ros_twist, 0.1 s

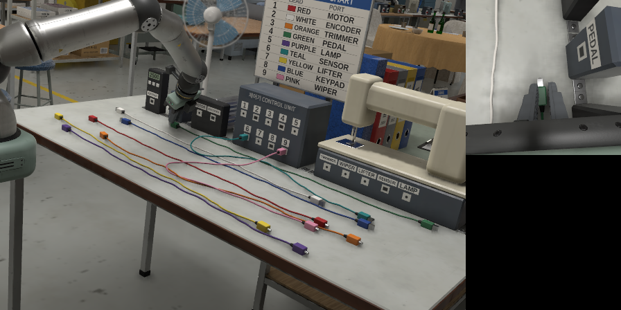R 736 80 833, 24 50 -83, 96 1 28, 13. Base. Camera -611 -1223 1364, 75 58 -32, 64 -75 14

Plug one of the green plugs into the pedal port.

twist: {linear: {x: -0.060, y: -0.006, z: 0.008}, angular: {x: 0.00, y: 0.00, z: 0.00}}
gripper: {position: 0.014}
cmd_vel: {linear: {x: 0.000, y: 0.000}, angular: {z: 0.00}}
